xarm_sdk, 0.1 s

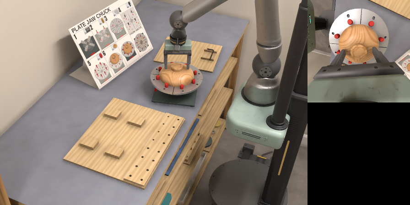R 397 106 144, 0 0 -100, 91 41 0, 85. Base. Camera -141 1509 1205, 32 -69 -65, -91 -42 0
arm.set_servo_cartesian([397.2, 105.8, 144.1, -179.8, 0.0, 114.3])
arm.set_gripper_position(653)
base.move(0.0, 0.0, 0.0)

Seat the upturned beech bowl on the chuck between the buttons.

arm.set_servo_cartesian([396.3, 105.4, 162.1, -179.7, 0.0, 114.3])
base.move(0.0, 0.1, 0.0)
